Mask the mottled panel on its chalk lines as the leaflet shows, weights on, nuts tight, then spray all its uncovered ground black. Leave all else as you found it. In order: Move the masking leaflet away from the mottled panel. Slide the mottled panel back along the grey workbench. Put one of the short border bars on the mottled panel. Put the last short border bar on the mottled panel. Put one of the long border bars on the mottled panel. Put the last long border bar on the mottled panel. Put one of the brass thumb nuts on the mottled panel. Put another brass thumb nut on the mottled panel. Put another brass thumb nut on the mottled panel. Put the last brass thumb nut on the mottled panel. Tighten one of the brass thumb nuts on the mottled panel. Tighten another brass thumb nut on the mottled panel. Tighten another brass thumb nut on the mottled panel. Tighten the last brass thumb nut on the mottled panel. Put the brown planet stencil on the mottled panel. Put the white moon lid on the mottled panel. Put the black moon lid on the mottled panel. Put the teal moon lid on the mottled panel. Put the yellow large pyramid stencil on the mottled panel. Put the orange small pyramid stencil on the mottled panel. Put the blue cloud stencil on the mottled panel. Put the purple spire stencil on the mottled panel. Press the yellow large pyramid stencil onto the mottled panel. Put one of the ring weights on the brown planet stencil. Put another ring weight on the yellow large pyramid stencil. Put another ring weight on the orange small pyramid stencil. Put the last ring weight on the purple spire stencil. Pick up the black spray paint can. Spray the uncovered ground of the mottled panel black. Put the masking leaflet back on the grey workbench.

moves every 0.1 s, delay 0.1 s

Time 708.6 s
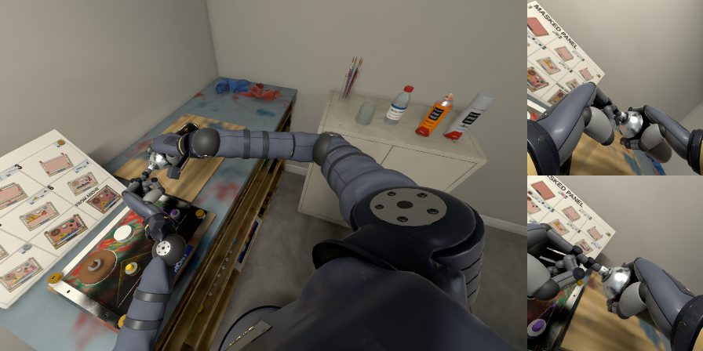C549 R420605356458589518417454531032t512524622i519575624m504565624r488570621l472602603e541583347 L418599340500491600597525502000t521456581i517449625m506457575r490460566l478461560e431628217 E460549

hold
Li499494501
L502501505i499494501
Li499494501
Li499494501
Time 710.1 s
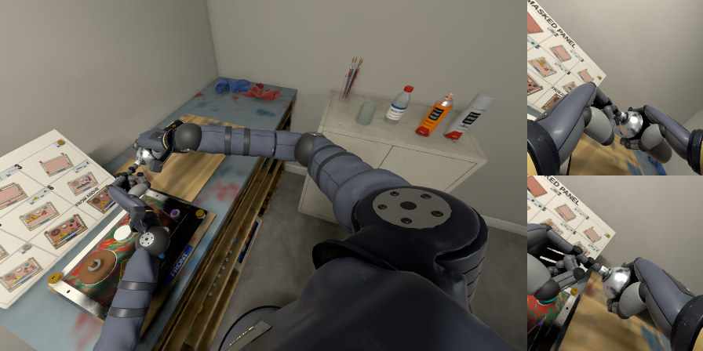C549 R408605359458589518417454531032t512524622i519575624m504565624r488570621l472602603e528583347 L405599343500491600597525502000t521456581i517450625m506457575r490460566l478461560e425626219 E460549

R489498473 L494501489
R490497472 L495501488i499494501
R492497472 L496500488i499494501
R491497472 L496500488i499494501
R491497472 L496500488
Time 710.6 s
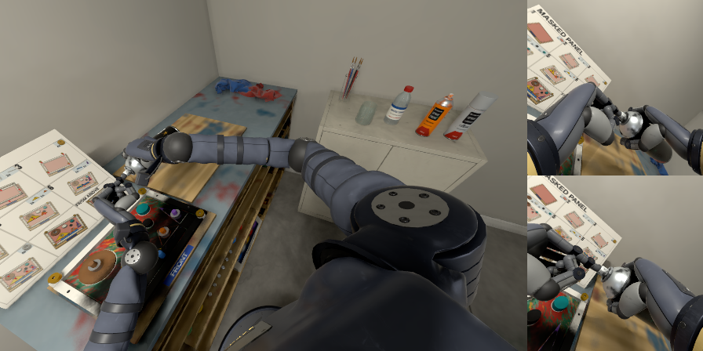C549 R404605350458589519417454531032t512524622i519575624m504565624r488570621l472602603e524587345 L402599334500491600597525502000t521456581i517450625m506457575r490460566l478461560e421627210 E460549

R490497472e488503496 L496500488
R491498472e488502496 L495501488i499494501
R491497472e487503495 L496501489i499494501
R491497472e486504494 L496500488i499494501
R491497472e486504494 L496501488i499494501
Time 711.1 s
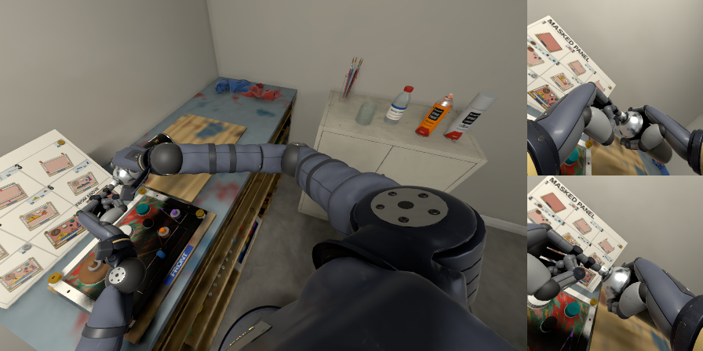C549 R401605340458589519417454531032t512524622i519575624m504565624r488570621l472602603e519589342 L398599324500491600597525502000t521456581i517449625m506457575r490460566l478461560e419626200 E460549

R491497472e486504494 L495501488
R491498472e486504493 L495501489i499495501
R491497472e486503493 L496500489
R491497472e486503493 L496500488
R492498472e485503493 L496501488
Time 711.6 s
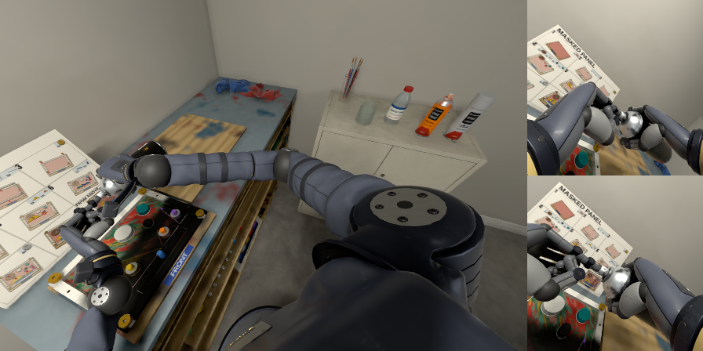C549 R397605331458589519417454531032t512524622i519575624m504565624r488570621l472602603e513591339 L395599315500491600597525502000t521456581i517449625m506457575r490460566l478461560e416625191 E460549

R492498472e485503492 L496501488
R491497472e485503492 L496500488
R491497472e485503491 L495500488
R492498472e485502491 L495501488
R492497472e485501491 L496500488i499496500
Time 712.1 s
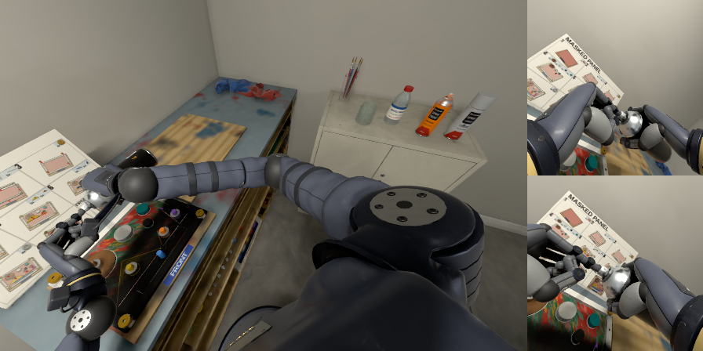C549 R393605322458589518417454531032t512524622i519575624m504565624r488570621l472602603e507593336 L391599305500491600597525502000t521456581i517449625m506457575r490460566l478461560e414622181 E460549

R492497472e485502491 L496500488
R492498472e484502490 L496501488
R492498473e485501490 L496501489
R492497473e485500490 L496501489
R492497472e484501489 L496500488
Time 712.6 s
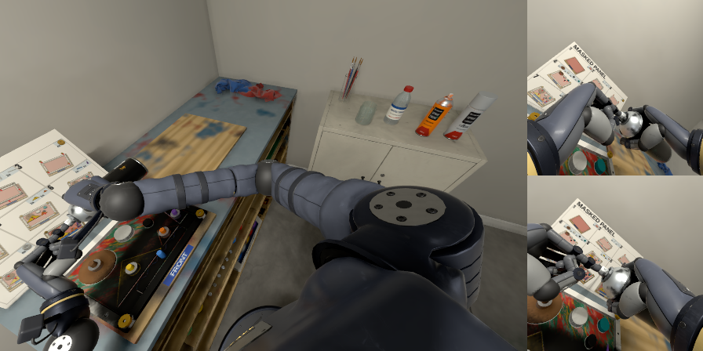C549 R389605312458589518417454531032t512524622i519575624m504565624r488570621l472602603e501594331 L387599296500491600597525502000t521456581i517449625m506457575r490460566l478461560e412618171 E460549

R492497472e484501489 L496500488
R492497472e484500488 L496501488
R492497472e484500488 L496500488
R492497472e484500488 L496500488
R492497472e484499488 L496501488
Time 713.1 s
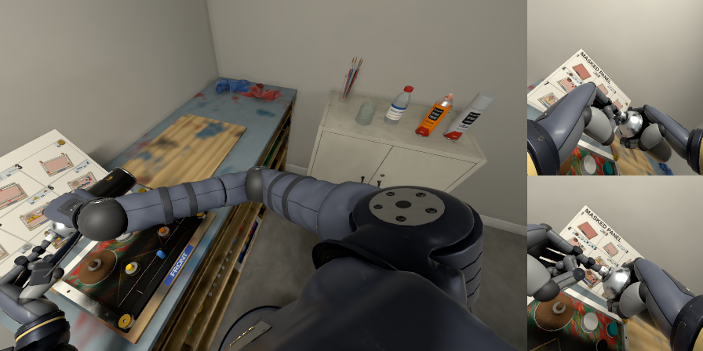C549 R386605303458589518417454531032t512524622i519575624m504565624r488570621l472602603e494595326 L384599287500491600597525502000t521456581i517449625m506457575r490460566l478461560e411612162 E460549

R492497472e485498487 L496500488
R492497472e485499487 L496500488i499497500
R492497472e485497488 L496500488
R492497472e484490492 L496500489
R493496473e483485495 L496500489
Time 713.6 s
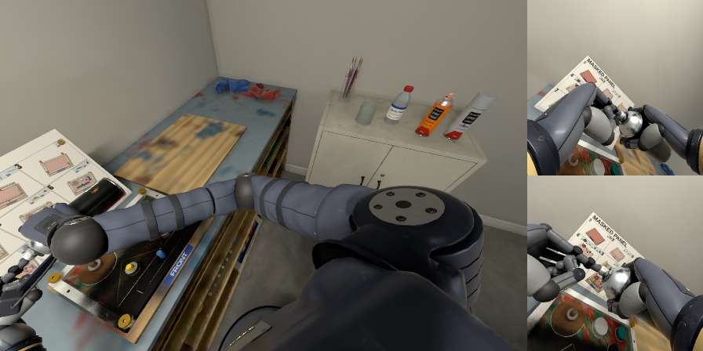C549 R382605294458589518417454531032t511524622i519575624m504565624r488570621l472602603e488595321 L380599277500491600597525503000t521456581i517449625m506457575r490460566l478461560e409605153 E460549

R494497475e485487495 L497501491
R495497479e487490494 L498500495
R497497484e492494496 L501500500
Re495496497
hold
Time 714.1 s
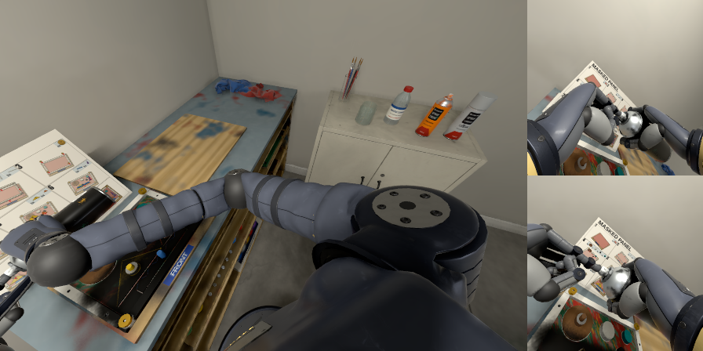C549 R379605287458589519417454531032t511524622i519575624m504565624r488570621l472602603e483590320 L377599271500491600597525503000t521456581i517449625m506457575r490460566l478461560e408599148 E460549

hold
hold
R488497494e490488498 L491500509i500498500
R479497498e485479499 L482500513
R485497501e490481502 L488500516
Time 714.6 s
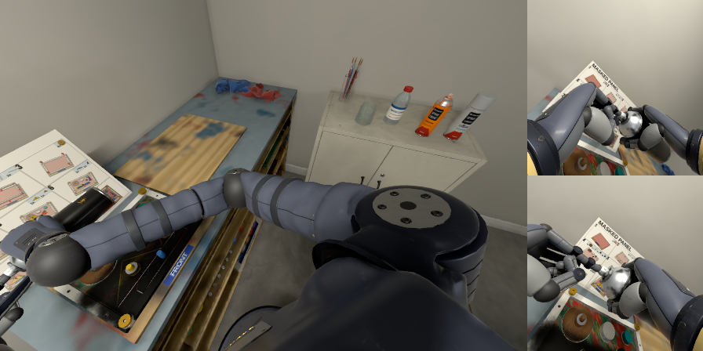C549 R377605288458589518417454531032t511524622i519575624m504565624r488570621l472602603e482589320 L375599272500491600597525503000t521456581i517449625m506457575r490460566l478461560e407599148 E460549

R498497503e498486507 L501501518
R506496505e503486512 L509500520
R508496506e505489512 L512499521i499497500
R507497507e506493510 L511499522
R505498507 L510501523i499496500
